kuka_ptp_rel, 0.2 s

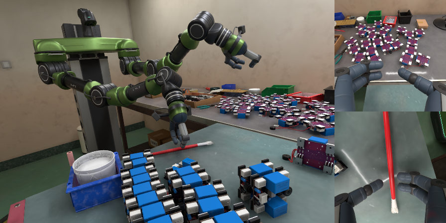R joints -24 65 41 -32 -75 -134, 797 36 17, 6 -3 -100, -92 38 -7, 26, tips 0 -22 129, 12 21 130, -12 21 130. L joints -3 79 41 -36 -75 153, 845 347 251, 0 76 -65, 99 -7 -9, 28, tips 0 23 130, 12 -21 131, -12 -22 131. Torso joints 343. Camera 1245 -313 290, -80 55 -25, 58 81 -10

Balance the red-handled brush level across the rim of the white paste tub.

R: PTP_REL {A1 -0.03, A2 -0.47, A3 0.03, A4 -0.08, A5 0.36, A6 0.27}
R: GRIP(26.2)
